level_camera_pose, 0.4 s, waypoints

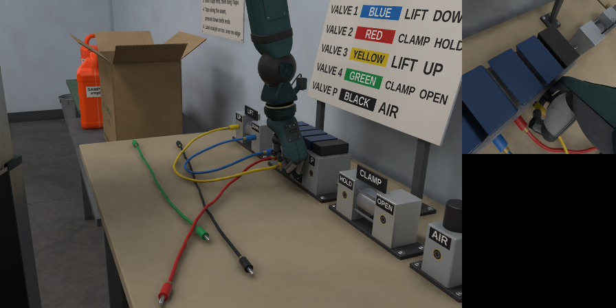R 115 371 1007, -22 80 56, 48 58 -65, 1, tips 18 35 106, 19 57 106, 6 45 63. Base. Camera 406, 0 32 95, 100 -1 0
R529593502478580556548558435001t500500500i500500500m500500500 B500500500

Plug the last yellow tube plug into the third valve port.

R529593502478580556548558434006t499496501i500504501
